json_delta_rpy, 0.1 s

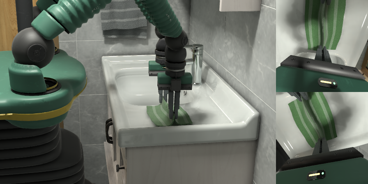R 496 -11 821, 0 0 -100, 99 -15 0, 5. L 497 143 821, 0 0 -100, -99 16 0, 5. Base. Camera 134 -1317 1376, 17 93 -33, 98 -18 1

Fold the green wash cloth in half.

{"right": {"position": {"x": -0.9, "y": 1.7, "z": 6.3}, "grip": 0.00}, "left": {"position": {"x": -0.9, "y": 1.7, "z": 6.3}, "grip": 0.00}}
